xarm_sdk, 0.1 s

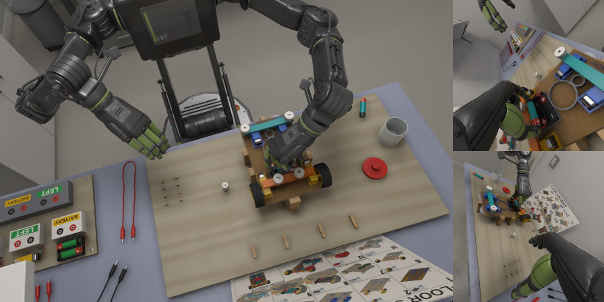R 491 -137 1060, 0 0 -100, 71 70 0, 96, tips 15 -12 123, 21 106 124, 4 106 125, -13 107 122, -28 104 102. L 623 182 959, 23 0 -97, 0 100 0, 40, tips 15 -9 124, 15 -83 125, 6 -45 62, -10 -43 56, -22 -42 51. Base. Camera 930 26 1712, -46 2 -89, 26 96 -11
right.set_servo_cartesian([490.6, -137.4, 1060.2, -179.8, 0.1, 134.6])
right.set_gripper_position(850)
right.move_thumb(15.0, -11.9, 122.9)
right.move_index(20.9, 106.0, 124.0)
right.move_middle(4.0, 106.1, 125.0)
right.move_ring(-12.5, 107.0, 121.8)
right.move_little(-27.9, 104.5, 102.1)
left.set_servo_cartesian([622.9, 181.9, 959.4, -179.8, 13.5, 179.8])
left.set_gripper_position(357)
left.move_thumb(15.0, -9.0, 124.2)
left.move_index(15.4, -83.3, 125.4)
left.move_middle(6.5, -45.2, 62.4)
left.move_ring(-10.1, -42.6, 55.8)
left.move_little(-22.1, -42.1, 50.6)
base.move(0.0, 0.0, 0.0)

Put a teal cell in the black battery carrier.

right.set_servo_cartesian([490.7, -137.4, 1060.1, -179.8, 0.1, 134.6])
right.move_thumb(15.0, -12.1, 122.9)
right.move_index(20.6, 106.2, 123.7)
right.move_middle(4.0, 106.3, 125.0)
right.move_little(-27.7, 104.0, 102.0)
left.set_servo_cartesian([622.9, 181.1, 958.9, -179.9, 13.7, 180.0])
left.set_gripper_position(223)
left.move_thumb(16.0, -27.3, 122.4)
left.move_index(17.0, -65.5, 123.3)
left.move_middle(6.5, -45.3, 62.3)
left.move_ring(-10.6, -42.1, 56.5)
left.move_little(-21.7, -42.1, 50.5)
